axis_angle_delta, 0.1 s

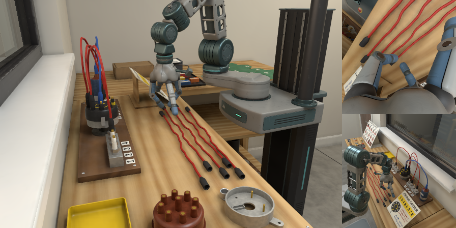R 419 -30 923, -1 -5 -100, 100 -7 -1, 13, tips 0 -16 158, 124 0 138, 0 16 157, -124 0 138. Base. Camera 755 963 1283, -32 -88 -36, -94 34 -2

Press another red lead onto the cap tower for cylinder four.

position: 0.6 0.4 -2.5; rotation: -0.02 -0.60 -0.80 0.5; gripper: 1.3; thumb: 0.0 0.0 -0.1; index: -0.1 0.0 0.1; middle: 0.0 0.0 0.0; ring: 0.0 0.0 0.0
base: 0.0 0.0 0.0
